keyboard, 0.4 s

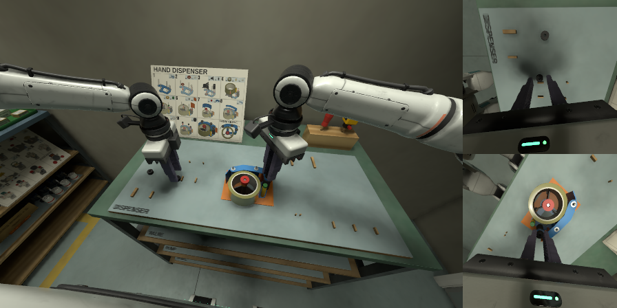R 114 373 285, 0 100 0, -37 0 93, 18. L -189 417 321, 0 100 -1, 0 1 100, 36. Base. Head 8 45. Camera 469, 0 71 70, 100 0 0

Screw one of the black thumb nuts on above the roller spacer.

R> e45 x9
